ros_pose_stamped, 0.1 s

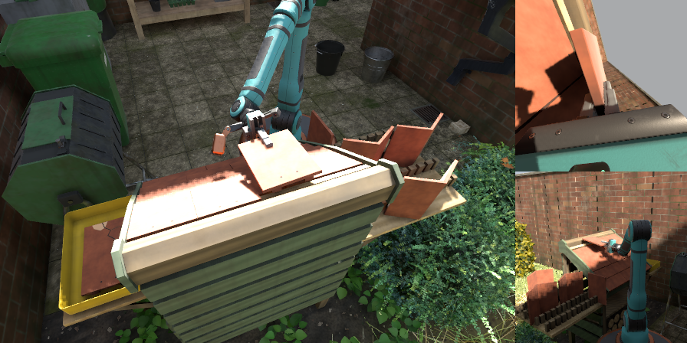R 647 208 1026, 62 77 15, -4 -16 99, 11. Base. Camera 1204 502 1630, -57 -34 -75, -51 86 0
pose: {position: {x: 0.6467, y: 0.2080, z: 1.0260}, orientation: {x: 0.238, y: 0.607, z: 0.723, w: 0.228}}
gripper: {position: 0.0109}
base: {forward: 0.0000, left: 0.0000, turn_left: 0.000}

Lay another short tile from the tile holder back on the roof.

pose: {position: {x: 0.6491, y: 0.2128, z: 1.0157}, orientation: {x: 0.231, y: 0.593, z: 0.737, w: 0.228}}
gripper: {position: 0.0004}
